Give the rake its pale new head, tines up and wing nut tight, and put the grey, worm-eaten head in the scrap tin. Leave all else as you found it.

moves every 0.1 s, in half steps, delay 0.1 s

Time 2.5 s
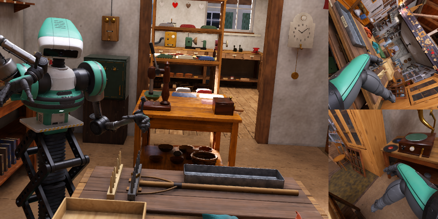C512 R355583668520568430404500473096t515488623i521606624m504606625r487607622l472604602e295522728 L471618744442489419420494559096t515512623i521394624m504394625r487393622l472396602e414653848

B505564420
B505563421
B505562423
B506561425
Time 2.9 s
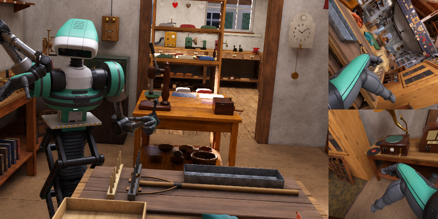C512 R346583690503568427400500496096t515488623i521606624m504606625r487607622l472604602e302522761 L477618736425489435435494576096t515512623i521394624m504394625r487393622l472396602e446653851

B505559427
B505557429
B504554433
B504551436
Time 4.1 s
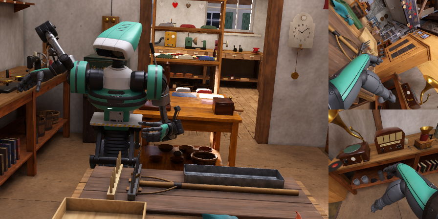C512 R345583738467568435411500545096t515488623i521606624m504606625r487607622l472604602e343522824 L482618716403489480480494598096t515512623i521394624m504394625r487393622l472396602e512653830

B500517479
B500512485
B500507491
B501504497
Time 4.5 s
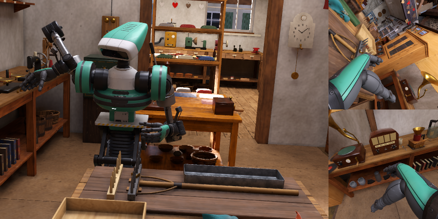C512 R347583744464568437413500550096t515488623i521606624m504606625r487607622l472604602e351522831 L482618714402489485486494599096t515512623i521394624m504394625r487393622l472396602e520653825

B506507499
B513515500
B522526500
B529536500
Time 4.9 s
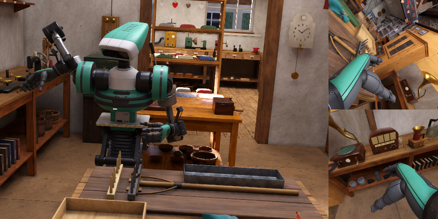C512 R348584742464568436413501550096t515488623i521606624m504606625r487607622l472604602e353522828 L484618711402489486486494599096t515512623i521394624m504394625r487393622l472396602e523653822

B536544499
B539548499
B540549500
B539548500
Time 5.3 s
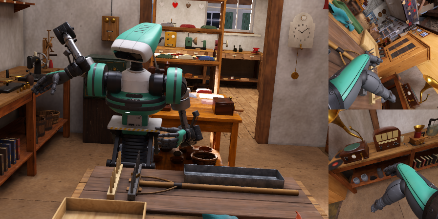C512 R370584722464568437413500550096t515488623i521606624m504606625r487607622l472604602e375522809 L506619691402489486486493599096t515512623i521394624m504394625r487393622l472396602e544653802

B537545499
B532539499
B526531500
B518522500
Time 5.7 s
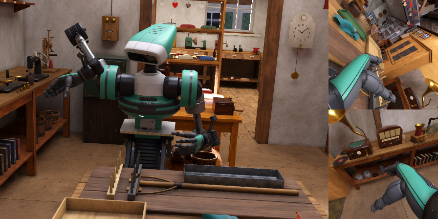C512 R387583707463569437414500550096t515488623i521606624m504606625r487607622l472604602e391522795 L523619676402489486486493599096t515512623i521394624m504394625r487393622l472396602e560653788

B509511500
hold
hold
hold
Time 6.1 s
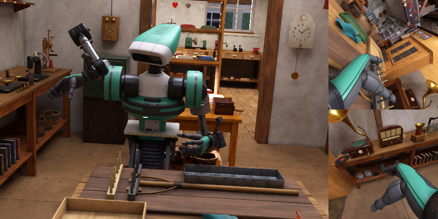C512 R389584705463568437414500550096t515488623i521606624m504606625r487607622l472604602e394522792 L525619674402489486487494599096t515512623i521394624m504394625r487393622l472396602e563653785

hold
hold
hold
Ri499500500m500490500r500497501
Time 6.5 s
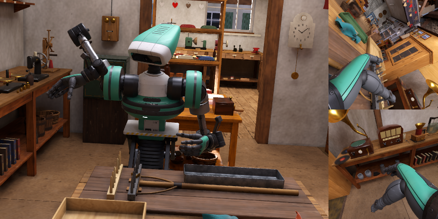C512 R389584705463568437414500550096t515488623i521606624m504606625r487607622l472604602e393522792 L525619674402489486486493599096t515512623i521394624m504394625r487393622l472396602e563653785

Ri497500500m500466493r500476499l501488505
Ri495500500m501445471r501442481l504457504
Ri495500500m502451457r502440455l507437480
Rm501474462r503463450l506451456
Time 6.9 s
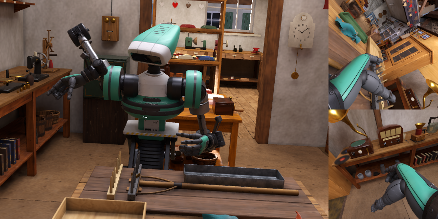C512 R389584705464568437414500550079t515488623i517605624m505559608r488562613l474574609e394522792 L524618674402489486486494599096t515512623i521394624m504394625r487393622l472396602e563653785

Rr501489468l502479458
Rm501498493r501499489l500498477
Rm501499495l500500494
Rr500501495l501501496
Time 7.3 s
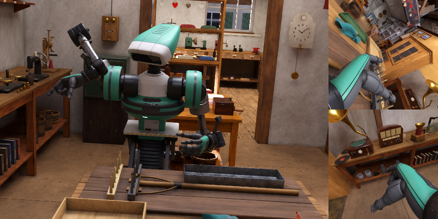C512 R389584705464568437414500550072t515488623i515605624m506543577r490539570l478538562e394522792 L524618674402489486486494599096t515512623i521394624m504394625r487393622l472396602e563653785

Rm500500497
Rr500500498l501500498 Li501500500r500508501l500501501
Rr500500499l500500499 Li502500500m501500500r500538496l502520507
Lm502500500r502563471l505552498
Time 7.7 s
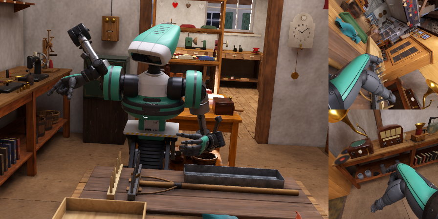C512 R389584705464568437414500550072t515488623i515605624m506543574r490540567l479539560e394522792 L524618674402489486486494599096t515512623i522395624m504394625r487399622l472397603e563653785

Li502500500r502553450l507562471
Lr502526452l505541452
Lr501504473
Ll500500483
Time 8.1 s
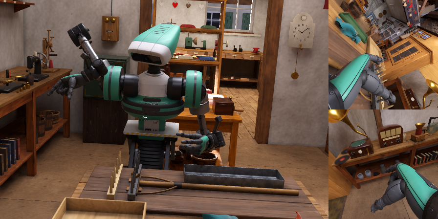C512 R389584705464568437414500550072t515488623i515605624m506543574r490540566l479539559e394522792 L524618674402489486486494599096t515512623i524395624m506394625r489460572l479462569e563653785

hold
Rt500502501i500494502 L500498500t500498500i500504501m500502500r500500499l500499498
R503500499500500496500t500507502i500490502 L502484494493504491500t500493501i500510501m500507500
R507504499500500489500t500511501e477518499 L505468489483506478500t500488501i500514501m500512500
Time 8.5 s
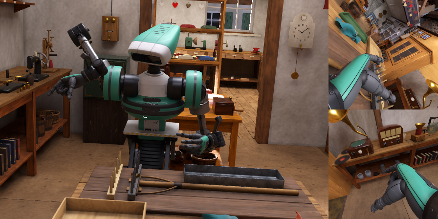C512 R389584705464569437414501550069t515489623i515602625m506543574r490540566l479539559e394522792 L524618674402489486487494599096t515511623i524397625m506395625r490460567l478461560e563653785

R515508496499502476500t500506501i500495500e447540497 L506470481475510467500t500485501i500512500m500512500
R522512494501502461500i500498500e434554496 L506486476467514460500t500487500i500511500m500512500l501500500
R527518492500502450500e442554499 L507504475462514456500t500488500i500511500m500512500
R533520490501502442500e451554503 L508514475462514456500t500488500i500511500m500512500
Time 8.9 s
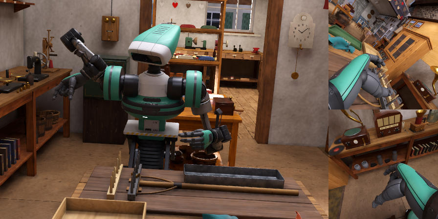C512 R394587704482576437417523551057t515497625i515594626m506543574r490540566l479539559e382532792 L526615670401516495498520598064t515493624i524416626m506412625r490460566l479461560e572650772

R536520492500504439500t500501499 L508512475462514456500t500494500i500504500m500510500
R539516490499504436500t500503500 L508504475462514458500t500496500i500503500m500505500
R538512488496502438500t500504501i500495501m500500499 L508494477460512457500t500501500m500501500
R539508486496502438500t500499500i500501500m500501500 L505490478460512457500t500491499i499507499m500504499r500500498l500500498
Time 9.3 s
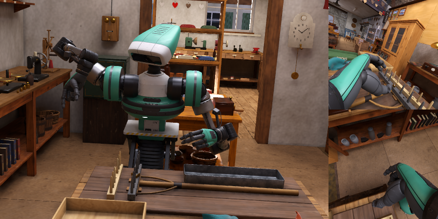C512 R402590702512577437434553553055t515499625i515594626m506543574r490540566l479539559e375541792 L528617665409542496515541590050t515486624i524421626m506421625r490460566l479461560e576647765

R539502486494502437500t500503500i500497500 L505488478459514459500t500498500i500501500m501501500r500500499l500500499
R541496485492504438500t500514500i500488500m500500498r500501498l500500498 L506490476459514459500t500492499i500504499m500505499r500500499
R540494482491504440500t501526500i501475500m500500497r500500497l501500497 L505492478459512459500t500502500i500497500m500499500r500500501l500500501
R540490482491504440500t500496499i500506499m500500501r500500501l500500501 L507492479458512460500i500498500
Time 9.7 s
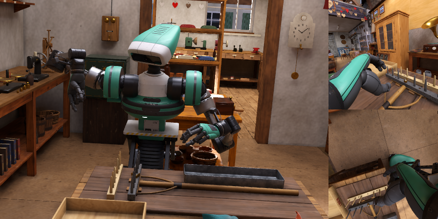C512 R411590699542561433466579551042t515507625i515584626m506544573r490540565l479539558e366557792 L530616660426566488539557572040t515480624i524426625m506425625r490460565l479461559e580642755

R538486482490506437500m500500502r500500502l500500502 L507494479458512460500
R536482481489506439500 L504496480456512460500
R530478480489508439500 L505508483458512460500
R528474479489510439500 L505524483462512462500
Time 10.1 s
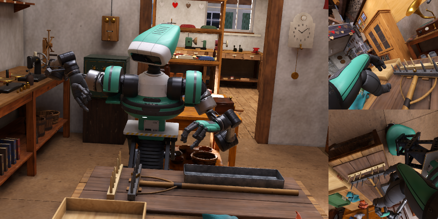C512 R421585694562528427512589544054t515500624i515594625m506544574r490540566l478539559e364568795 L532616655448580469565560546045t515483624i524423625m506423625r490460566l478461560e584637749

R523472477489512439500 L504550484468510469500
R518472477489512439500 L503572488473508476500
R513470475489514439500 L501578494484504487500
R510468476489516439500 L501568498493500495500
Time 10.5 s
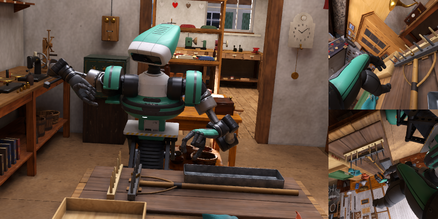C512 R424578690561499421548580536055t515499624i515594625m506544574r490540566l478539559e364568799 L533627652461581457577555532045t515483624i524423625m506423625r490460566l478461560e584638751

R507470475491518440500 L500552500
R502470475493518440500 L500534500
R497472472495518441500 L500518500
R495474472499518441500
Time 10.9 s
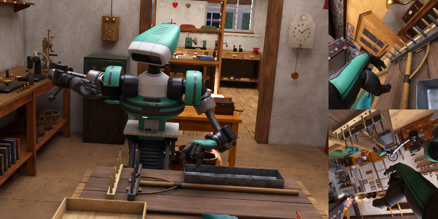C512 R424570683540468414585548522055t515499624i515594625m506544574r490540566l478539559e364573801 L533638651461581456578554532045t515483624i524423625m506423625r490460566l478461560e582641755

R491478470502520440500
R487482470504520441500
R485488470505520441500
R484492467510520441500
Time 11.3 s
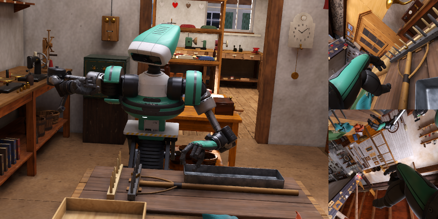C512 R421566677515459410599513511055t515499624i515594625m506544574r490540566l478539559e363578798 L533638651461581456578554532045t515483624i524423625m506423625r490460566l478461560e582641755

R484500465514520443500
R484506465518520442500
R485514463522518444500 L500500500
R489522460525516446500
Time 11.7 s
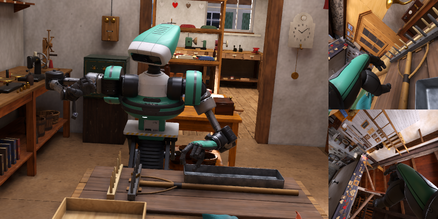C512 R417567670487469406596471496055t515499624i515594625m506544574r490540566l478539559e362582793 L533638651462581456578554532045t515483624i524423625m506423625r490460566l478461560e582641755

R494532458529514447500
R499538456535510448500
R508544456540506452500
R518546458541502454500
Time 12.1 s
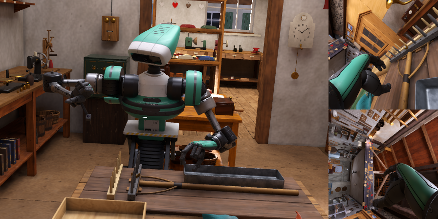C512 R415576660473499404578441479055t515499624i515594625m506544574r490540566l478539559e362583784 L533638651462581456578554532045t515483624i524423625m506423625r490460566l478461560e582641755

R531552459546498459500
R540554458547494461500e507492442
R541542470536490472500e507478453
R528522486522492485500e507462473 Le498500499
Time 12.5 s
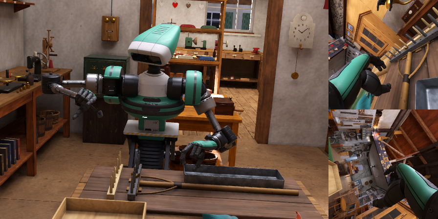C512 R423588652481536409560431460055t515499624i515594625m506544574r490540566l478539559e363583772 L533638651462581456578554532045t515483624i524423625m506423625r490460566l478461560e582641755

R513512495514496493500e505454487 Le500500500
R508508497510498496500e507452490 Le498500499
R509512495509496495500e509452489
R507512494509496495500e512454488
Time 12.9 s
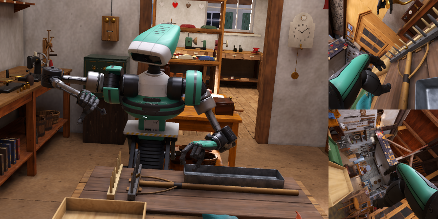C512 R427591650487546412558431455055t515499624i515594625m506544574r490540566l478539559e364574768 L533638651461581456578554532045t515483624i524423625m506423625r490460566l478461560e582641755

R507510494510498498500e512458488
R509510493510498498500e509466489
R511508494509496495500e513466486
R510512496509496495500e512472488
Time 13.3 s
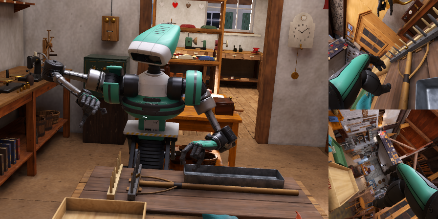C512 R429594649490552415557433453055t515499624i515594625m506544574r490540566l478539559e366566765 L533638651462581456578554532045t515483624i524423625m506423625r490460566l478461560e582641755

R511510494510496496500e512474488
R529522488518488493500e520468474
R558538481533476488500e536454452
R584548481544468488500e551444437
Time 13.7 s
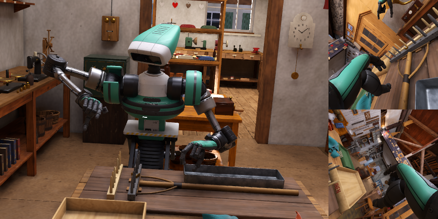C512 R434598647499561421557435450055t515499624i515594625m506544574r490540566l478539559e369560762 L533638651462581456578554532045t515483624i524423625m506423625r490460566l478461560e582641755

R595546486547464492500e556458430
R601540493545458497500
R600538499543454501500
R600532506539450506500e534550425
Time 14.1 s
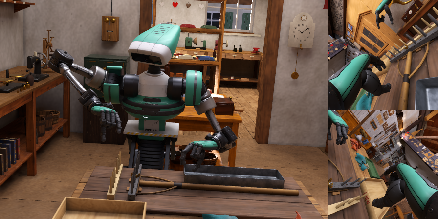C512 R456608645521583448569450448055t515499624i515594625m506544574r490540566l478539559e380552748 L533638651462581456578554532045t515483624i524423625m506423625r490460566l478461560e582641755

R598528509535450509500e540564421
R591526511529450513500e550564423
R587518515524450515500e561552428
R576520520522454516500e568550438
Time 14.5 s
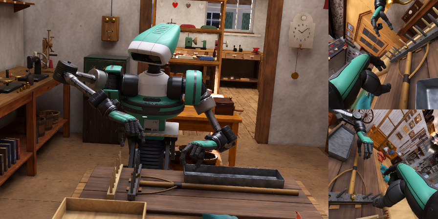C512 R476615648527594479588467466055t515499624i515594625m506544574r490540566l478539559e389562732 L533638651462581456578554532045t515483624i524423625m506423625r490460566l478461560e581641755

R564524519518460514500e565544449
R545532513511470509500e556538461
R525552508508482506500e537538474
R510548502
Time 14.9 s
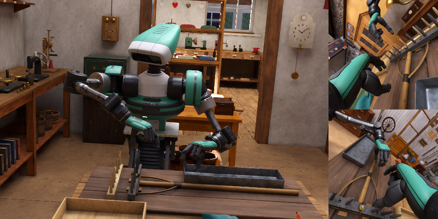C512 R488623652521598497597479488055t515499624i515594625m506544574r490540566l478539559e405573720 L533638651461581456578554532045t515483624i524423625m506423625r490460566l478461560e581641755

R502540501
R501524503
hold
hold
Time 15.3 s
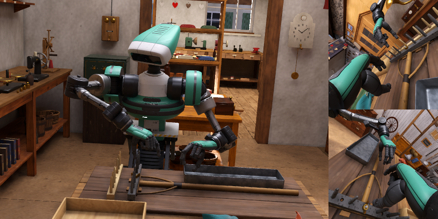C512 R489629652521598498597479488055t515499624i515594625m506544574r490540566l478539559e405577719 L533638651461581456578554532045t515483624i524423625m506423625r490460566l478461560e582641755

hold
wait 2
R497498501
L497498501
hold
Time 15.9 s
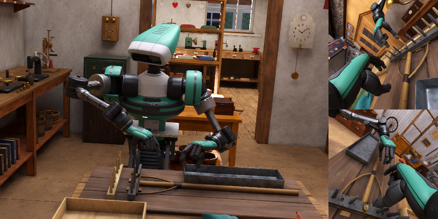C512 R488629652521598498597479488055t515499624i515594625m506544574r490540566l478539559e405577719 L533638651461581456578554532045t515483624i524423625m506423625r490460566l478461560e582641755

hold
hold
R502506496 L507520494
R503516493 L514538488499502497500
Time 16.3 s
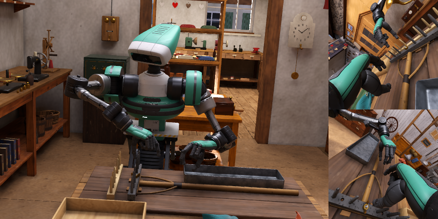C512 R488629652521598498597479488055t515499624i515594625m506544574r490540566l478539559e405577719 L533639651462581456578554532045t515483624i524423625m506423625r490460566l478461560e581641755

R508528486 L514544488
R511538479 L510540491
R512544477 L506532496
R510544481 L503524499
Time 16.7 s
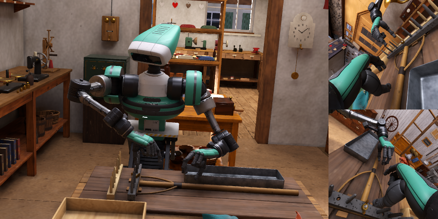C512 R490637648521598498597479488055t515499624i515594625m506544574r490540566l478539559e410582717 L535648649462581456579554531045t515483624i524423625m506423625r490460566l478461560e580642755

R508540486498500499500 L500514500
R506536492 L499510502
R502532496
R502528501
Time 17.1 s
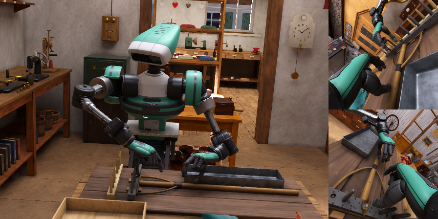C512 R492645646521598498597479488055t515499624i515594625m506544574r490540566l478539559e414587716 L536650649462581456579554531045t515483624i524423625m506423625r490460566l478461560e580643756

R506516507
R510504513
R508500517 Lt500501500
R507500518 Lt500502501
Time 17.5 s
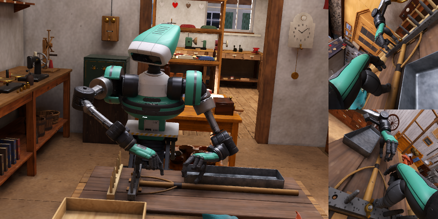C512 R493647648521598497597479488055t515499624i515594625m506544574r490540566l478539559e413588716 L536650649462581456579553531045t515483624i524423625m506423625r490460566l478461560e580643756

R503500519
R500500520
R498500521
R494500519t505500500
